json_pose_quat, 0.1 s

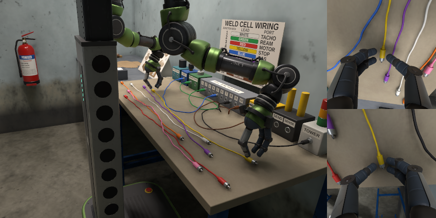R 264 -495 40, -1 0 -100, 100 4 -1, 21, tips 0 -19 145, 12 19 147, -12 18 147. L 243 295 39, 8 0 -100, -100 -1 -8, 21, tips 0 19 145, 12 -19 147, -12 -18 147. Base. Camera -262 -988 436, 38 85 -37, 92 -40 2
{"right": {"position": [0.264, -0.495, 0.040], "rotation": [0.003, -0.693, -0.721, 0.001], "gripper": 0.021, "thumb": [0.000, -0.019, 0.145], "index": [0.012, 0.019, 0.147], "middle": [-0.012, 0.018, 0.147]}, "left": {"position": [0.243, 0.295, 0.039], "rotation": [0.029, -0.710, 0.703, -0.028], "gripper": 0.021, "thumb": [0.000, 0.019, 0.145], "index": [0.012, -0.019, 0.147], "middle": [-0.012, -0.018, 0.147]}, "base": [0.000, 0.000, 0.000]}

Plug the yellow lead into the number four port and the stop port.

{"right": {"position": [0.261, -0.491, 0.032], "rotation": [0.001, -0.654, -0.757, -0.002], "index": [0.012, 0.018, 0.147], "middle": [-0.012, 0.019, 0.147]}, "left": {"position": [0.242, 0.296, 0.026], "rotation": [0.013, -0.711, 0.703, -0.012], "thumb": [0.000, 0.020, 0.145], "middle": [-0.012, -0.019, 0.147]}}
